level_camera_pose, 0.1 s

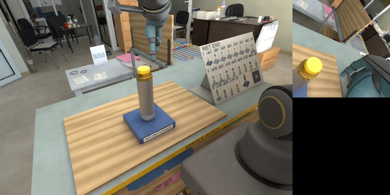R 15 140 437, 0 100 1, 18 -1 98, 44, tips 13 1 104, 12 79 105, 6 36 62. Base. Camera 1273, -4 56 83, 100 7 0
R504535359500600501518499598044t500500500i500500500m500500500 B500500500

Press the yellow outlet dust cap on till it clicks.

R505534357500600500518500598044
